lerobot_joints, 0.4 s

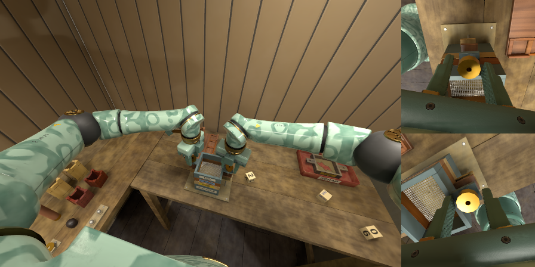R joints 84 7 -107 78 -119 85 63, 446 3 1022, 0 0 -100, -24 -97 0, 40. L joints 69 34 -86 95 -140 100 105, 446 155 1023, 0 -1 -100, 96 -27 0, 40. Torso joints 494. Base. Camera 103 23 1535, 68 19 -71, 28 -96 0
{"right_j1.pos": 83.9, "right_j2.pos": 6.6, "right_j3.pos": -106.6, "right_j4.pos": 78.4, "right_j5.pos": -119.4, "right_j6.pos": 84.9, "right_j7.pos": 63.3, "right_grip.pos": 36, "left_j1.pos": 69.5, "left_j2.pos": 34.3, "left_j3.pos": -85.7, "left_j4.pos": 95.3, "left_j5.pos": -139.6, "left_j6.pos": 100.0, "left_j7.pos": 105.0, "left_grip.pos": 37, "t1.pos": 494.5, "forward.pos": 0.0, "left.pos": 0.0, "turn_left.pos": 0.0}

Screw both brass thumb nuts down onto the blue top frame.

{"right_j1.pos": 86.8, "right_j2.pos": 5.7, "right_j3.pos": -110.8, "right_j4.pos": 78.4, "right_j5.pos": -114.1, "right_j6.pos": 81.0, "right_j7.pos": 23.7, "right_grip.pos": 21, "left_j1.pos": 64.2, "left_j2.pos": 33.7, "left_j3.pos": -78.6, "left_j4.pos": 95.4, "left_j5.pos": -146.6, "left_j6.pos": 106.2, "left_j7.pos": 141.6, "left_grip.pos": 21, "t1.pos": 494.5, "forward.pos": -0.1, "left.pos": -0.1, "turn_left.pos": 0.0}
